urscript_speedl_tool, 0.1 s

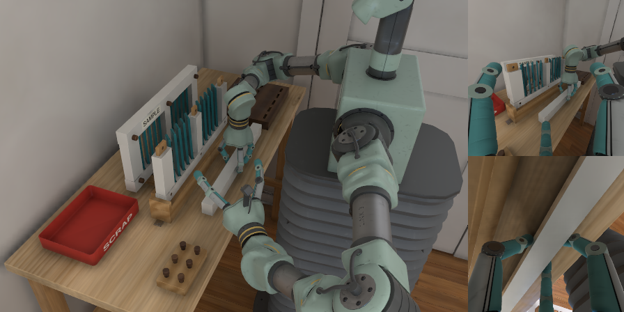R 27 856 1066, 0 100 0, 93 0 -36, 46, tips 0 -32 147, 27 16 147, -26 16 147. L -1 651 736, -31 -6 95, 83 -50 24, 142, tips 0 82 147, 71 -41 147, -71 -41 147. Base. Camera 847, 1 61 79, 100 -2 0

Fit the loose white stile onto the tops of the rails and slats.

speedl(in_tool([0.000, 0.000, 0.000, 0.00, 0.00, 0.00]), a=5) # right
rq_move(178) # right
set_thumb([0.000, 0.000, 0.000]) # right
set_index([0.000, 0.000, 0.000]) # right
set_middle([0.010, -0.009, 0.002]) # right
speedl(in_tool([0.000, 0.000, 0.000, 0.00, 0.00, 0.00]), a=5) # left
rq_move(0) # left
set_thumb([0.000, 0.000, 0.000]) # left
set_index([0.000, 0.000, 0.000]) # left
set_middle([0.000, 0.000, 0.000]) # left
set_base([0.000, 0.000, 0.00])
